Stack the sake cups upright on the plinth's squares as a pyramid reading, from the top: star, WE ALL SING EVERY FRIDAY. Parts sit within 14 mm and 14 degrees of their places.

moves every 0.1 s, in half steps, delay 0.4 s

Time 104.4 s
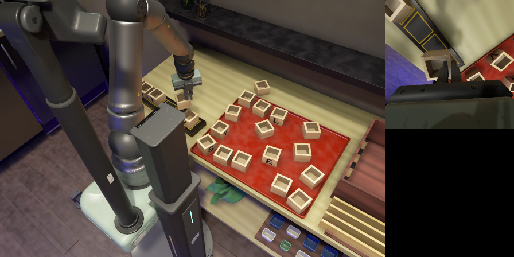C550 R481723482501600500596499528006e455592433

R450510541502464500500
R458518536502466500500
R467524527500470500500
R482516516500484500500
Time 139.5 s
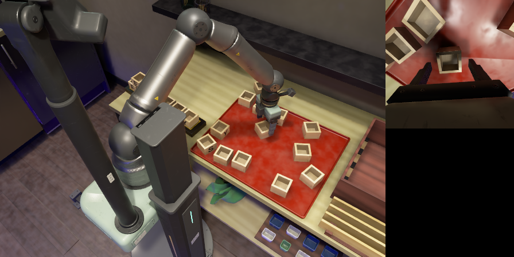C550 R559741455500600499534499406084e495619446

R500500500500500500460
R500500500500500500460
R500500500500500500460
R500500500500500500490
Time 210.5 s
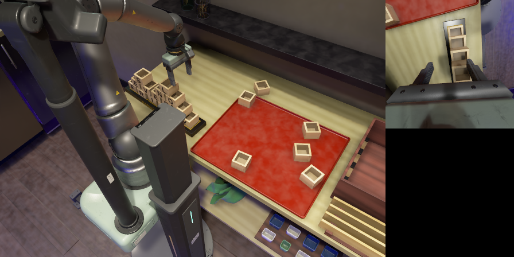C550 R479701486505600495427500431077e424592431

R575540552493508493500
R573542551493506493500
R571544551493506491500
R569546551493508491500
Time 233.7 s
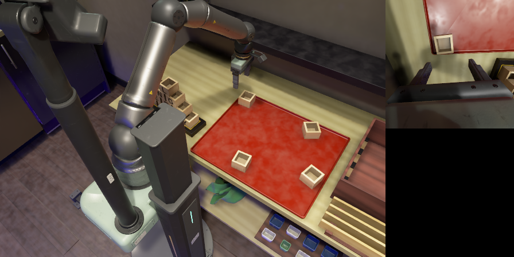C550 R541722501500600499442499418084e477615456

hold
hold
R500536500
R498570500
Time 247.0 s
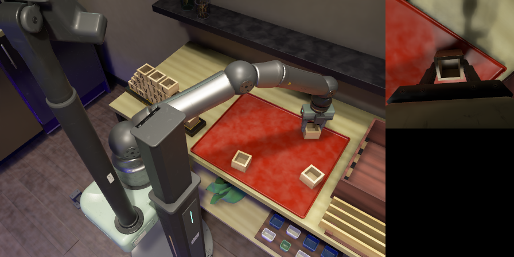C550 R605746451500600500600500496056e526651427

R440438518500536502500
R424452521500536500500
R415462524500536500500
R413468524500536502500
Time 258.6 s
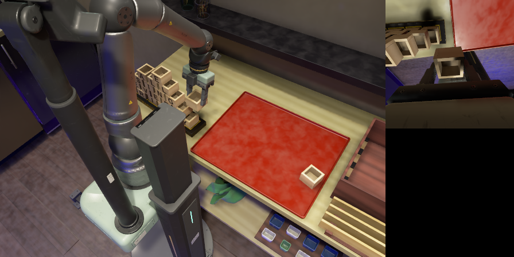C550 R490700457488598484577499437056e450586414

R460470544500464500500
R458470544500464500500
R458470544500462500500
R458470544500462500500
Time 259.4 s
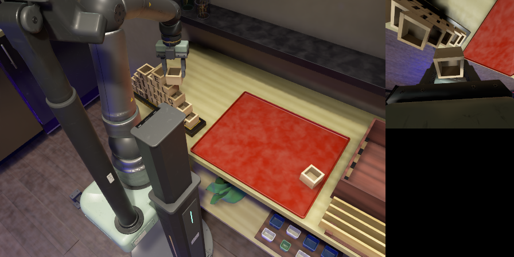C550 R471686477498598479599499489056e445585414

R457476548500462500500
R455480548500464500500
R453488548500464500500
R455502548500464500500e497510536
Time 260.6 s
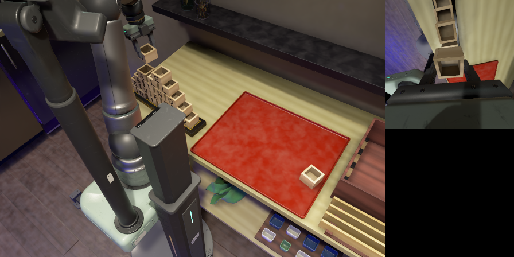C550 R444683506514598485573500568056e439590431

R500504500
R502528500
R502552500
R500554500
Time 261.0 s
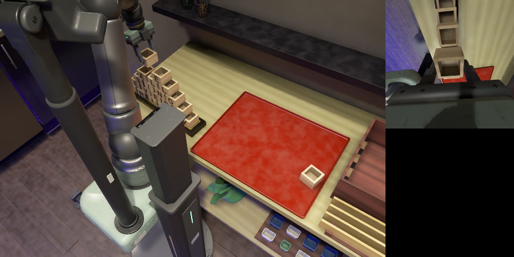C550 R444686506515598486568500573056e439591432

R500542498
R500530498
R500518500
R500510500
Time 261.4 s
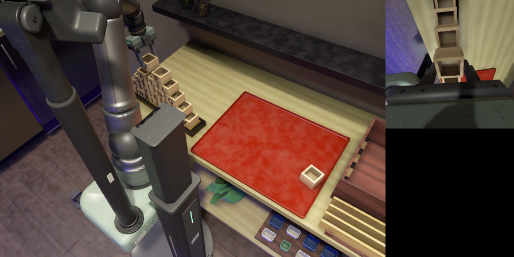C550 R444694506515598486568500573056e439592435

R500506500500500500518
hold
hold
hold
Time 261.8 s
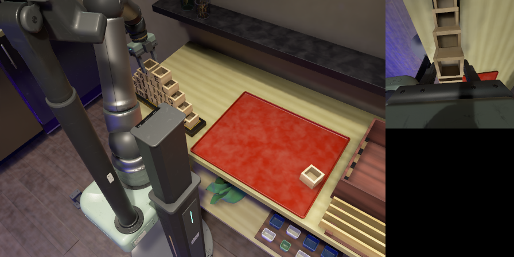C550 R444700506515598486568500573056e439593438

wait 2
R500474500
R504448498
R526442480502502502500
R552450463
R571474449502502502500
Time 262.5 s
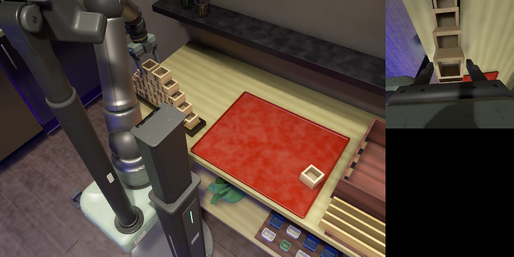C550 R444700506515598486568500573074e439593438

R580500441502502502510
R582514440502502502500
R582518438502502502500
R582520440502502502500
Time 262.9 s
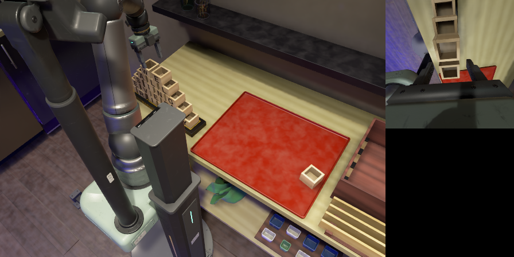C550 R450689502514598487569500572074e441589429

R582522440502502502500
R582522440502502502500
R582522440502504500500
R582522440502504500500
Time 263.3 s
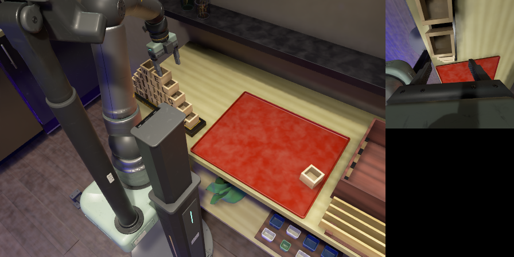C550 R468691488512599488570500571084e444586419

R582522440502502502500
R582522440502502502500
R582524440502502502500
R582522440502502500500
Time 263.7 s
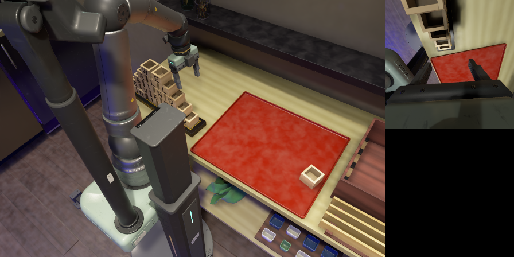C550 R487696475510599490572500570084e447586415

R582522440502502500500
R582522440502502502500
R582522442502504502500e547512511
R582522440
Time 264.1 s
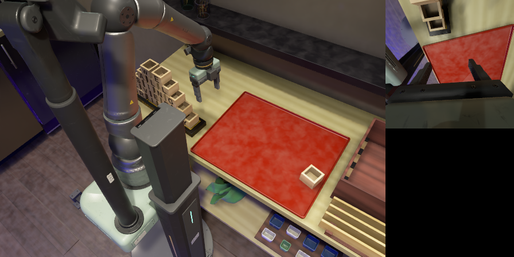C550 R505701461508599491573500569084e452586415

R582522438502502500500
R582522442504502502500
R582522440
R582522440502502500500
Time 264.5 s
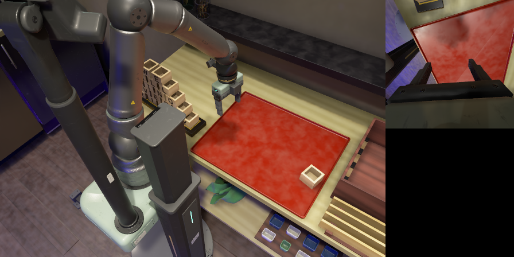C550 R524706448506600493574501567084e461588418

R582522440502504502500
R582522440502502502500
R582524440502502500500
R582524440504504500500
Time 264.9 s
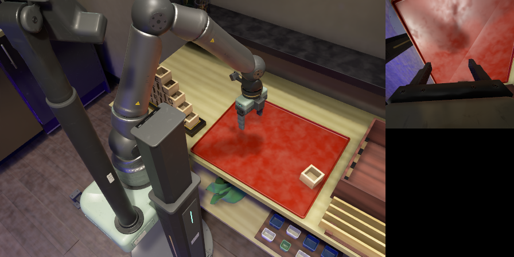C550 R542711434504600495575500566084e474593420

R582522442
R582522442502502502500
R582526442502502502500
R578530441504502500500
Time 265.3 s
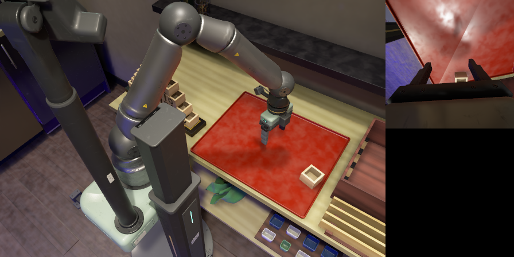C550 R561716420502600496576501565084e489600418

R571532447504502500500
R556534459502502500500
R537534473500502500500
R515520487
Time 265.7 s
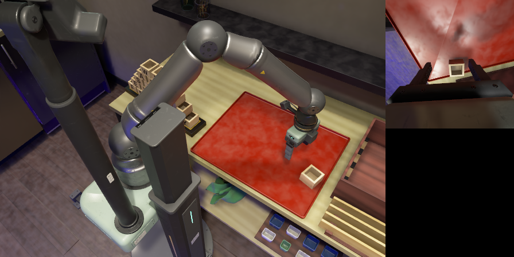C550 R579722407500600498578501563084e505611413

hold
hold
hold
R502536500
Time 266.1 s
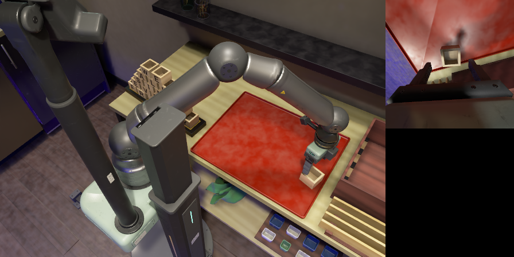C550 R592729397499600500578500562084e516622408

R504570498
R502572498
R500552500500498498500
R500534502
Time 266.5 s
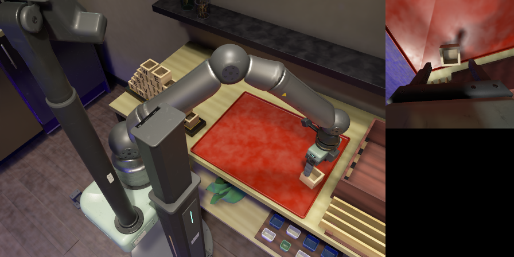C550 R592730397500600500579500562084e517622407

R500520500
R500506500
hold
R500500500500500500460
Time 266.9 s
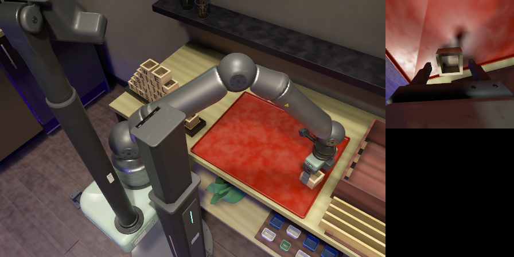C550 R593744397500600500578500562084e522630407

R500500500500500500460
R500500500500500500460
R500500500500500500460
R500500500500500500490
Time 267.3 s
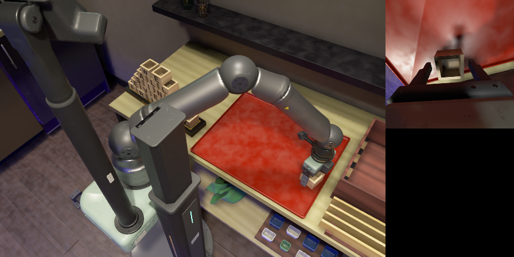C550 R593746397500600500578500563084e522631407

R500500500500500500490
R500496500500502500490
R500474500500508500500
R498450502500514500500
R489436509500524500500
R476434518500534500500
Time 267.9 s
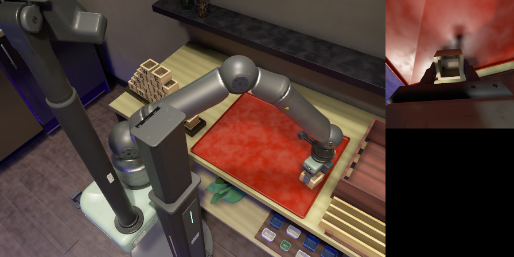C550 R593746397500600500578500563056e522631407

R459442528500536500500
R448452537500536502500
R442462543500536502500
R437468544500536500500
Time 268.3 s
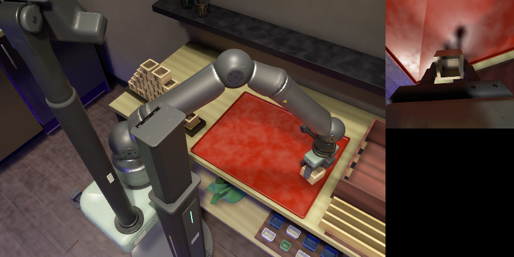C550 R592737398501600500585499553056e518625408

R435472546500536500500
R437476546500536502500e446466537
R437478546500536502500
R437476546500536502500
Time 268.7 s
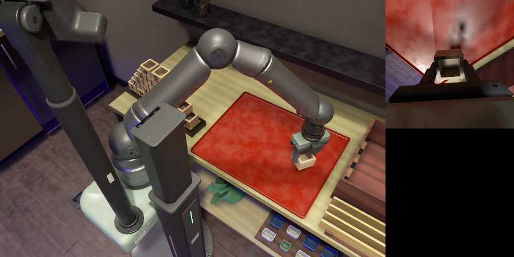C550 R581726406501600500596499527056e508614415

R437476544500536500500
R437478546500536500500
R435478546500536502500
R435478546500536502500
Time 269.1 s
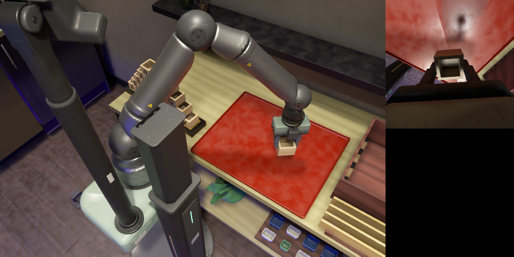C550 R567720416501600500600499499056e495605423

R437476546500536500500
R437476546500536500500
R437478546500536502500
R435478546500538502500
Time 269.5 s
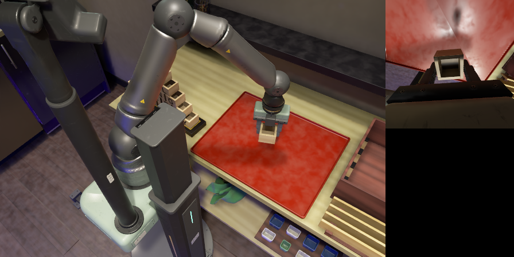C550 R552715426501600500596499471056e482599427

R435478546500538500500
R437478546500536500500
R437478546500536500500
R435476546500536500500
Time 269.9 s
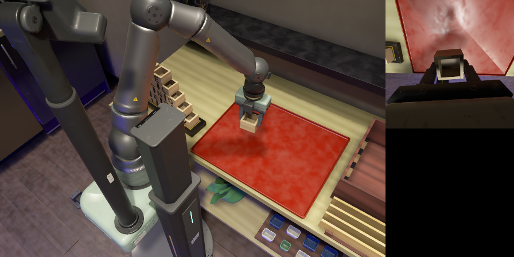C550 R538709437500600500584499446056e469593427

R435476546500536502500
R437478546502536502500
R437478546502538500500
R435476544500538500500
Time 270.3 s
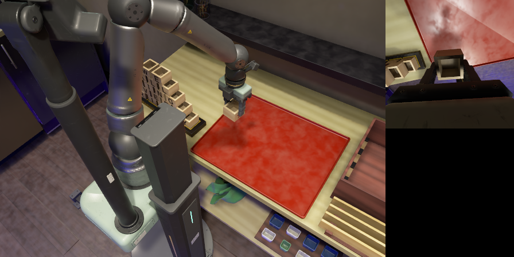C550 R524705447501600499565499424056e457589424

R437476546500536502500
R437478546500536502500
R435478546500538500500
R435476546500538500500
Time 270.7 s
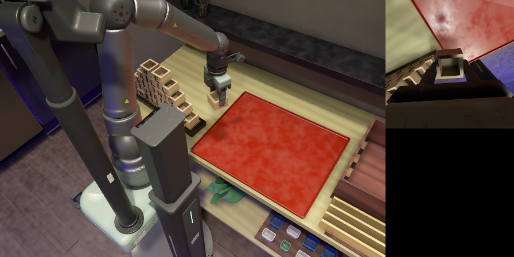C550 R510699457501600500541500409056e449586417

R437476546500536500500
R437478546500536500500
R435478546500538502500
R437478546502538500500
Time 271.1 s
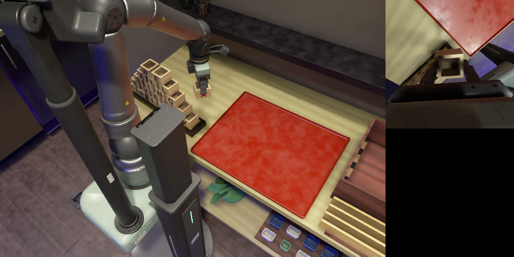C550 R495694468500600500514499401056e445585412

R437478546502536500500
R435478546500536500500
R435478548500536502500
R437480548500538502500
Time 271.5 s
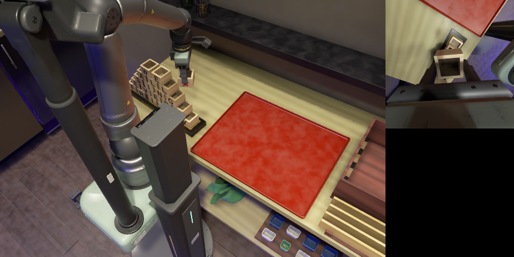C550 R481689478500600499486499401056e443584410

R437484546500538500500
R437490546500536500500
R446500539500530500500
R459510528500524500500
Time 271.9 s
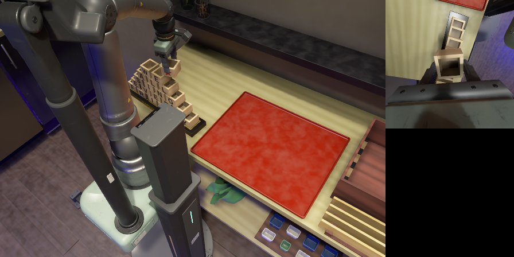C550 R466684489500600500459500409056e440585412

R479508514502514500500
R493502505
R500500500
hold
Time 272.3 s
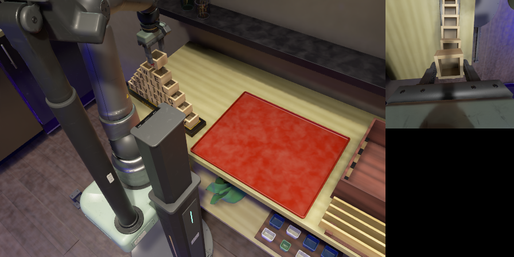C550 R453682498500600499436499423056e435586418

R502502500
R502516500
R500530500
R500528500
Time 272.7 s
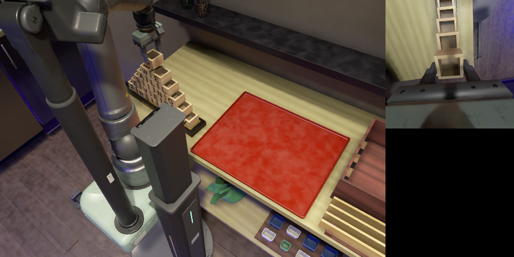C550 R450683500500600500431500427056e434587419

R500518500
R500510500
R500504500500500500518
R500502500
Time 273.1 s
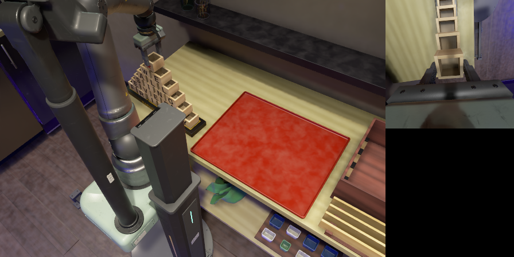C550 R450687500500600500432500427056e433587421

hold
hold
hold
hold
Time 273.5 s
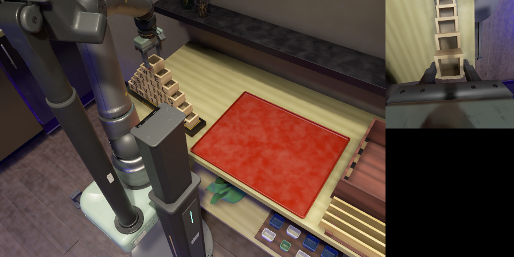C550 R450689500500600500431500427072e432588422

R500478500
R500454498
R500436484
R497430468
R493438443
R493454425
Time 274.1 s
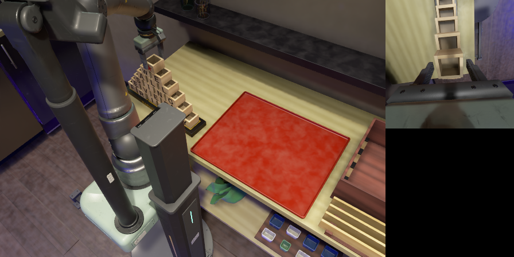C550 R450687500500600500432500427074e433587422

R494468419
R494478421
R494484435
R495488451
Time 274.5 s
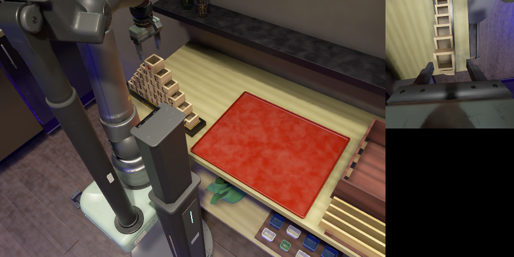C550 R449673493500600500431500427074e440584408

R496496476
R499498492
R500500500
hold
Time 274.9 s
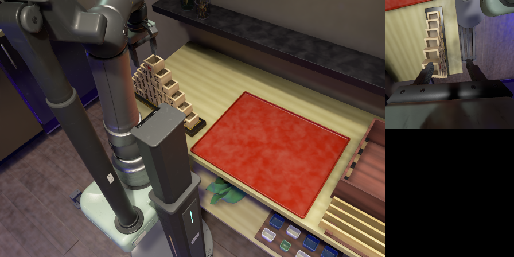C550 R448667476500600501432500427074e452584389

hold
hold
hold
hold
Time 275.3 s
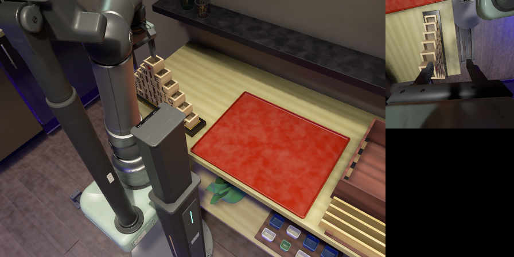C550 R448667473500600500431500427074e454585385

hold
hold
hold
hold
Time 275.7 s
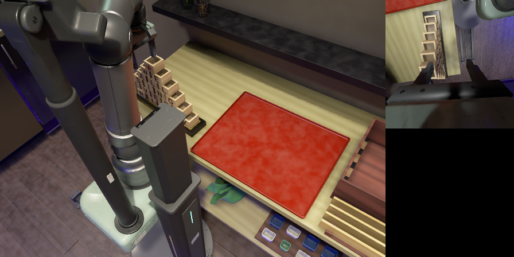C550 R448667473500600500431500427074e454585386

hold
hold
hold
hold
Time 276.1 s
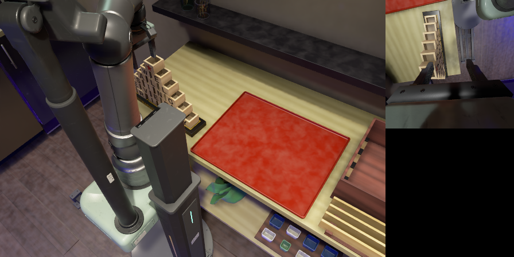C550 R448667473500600500431500427074e454585386

done
